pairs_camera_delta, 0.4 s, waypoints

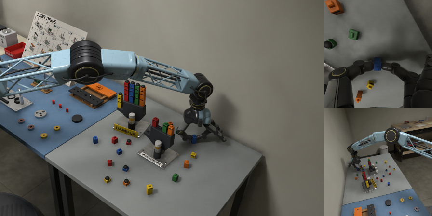R 144 137 1545, -3 81 59, 99 -5 12, 15, tips 0 -21 158, 30 124 157, 0 17 161, -30 125 157. Base. Camera 1022, 7 -81 -58

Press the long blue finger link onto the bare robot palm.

position x=+0 y=-14 z=-10 grip=-15 thumb thumb_x=+0 thumb_y=+14 thumb_z=-8 index index_x=+0 index_y=-10 index_z=+8 middle middle_x=+0 middle_y=-24 middle_z=-16 ring ring_x=+0 ring_y=-10 ring_z=+8 | base forward=+0 left=+0 turn_left=+0.0
